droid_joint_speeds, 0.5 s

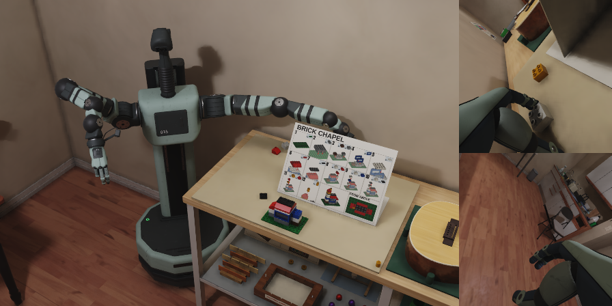R joints 160 44 40 104 57 -18 -39, 512 -270 224, 0 0 -100, 100 8 0, 46, tips 13 10 104, 20 68 106, 5 69 106, -8 34 55. L joints 114 68 40 27 44 -17 -66, 422 786 29, 2 4 -100, -62 -78 -4, 74, tips 13 4 105, 19 -80 107, 5 -84 106, -8 -34 56. Torso joints 591. Base. Camera 1996 -32 1335, -81 13 -58, 17 99 -2

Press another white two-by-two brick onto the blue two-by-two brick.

[0.00, 0.00, 0.00, 0.00, 0.00, 0.00, 0.00, 0.43, 0.000, 0.000, 0.000, 0.000, 0.000, 0.000, 0.000, 0.000, 0.000, 0.000, 0.000, 0.000, 0.00, 0.00, 0.00, 0.00, 0.00, 0.00, 0.00, 0.18, 0.000, -0.010, 0.000, 0.001, -0.009, 0.000, 0.000, 0.012, 0.000, 0.000, 0.000, 0.000, 0.000, 0.000, 0.000, 0.000]
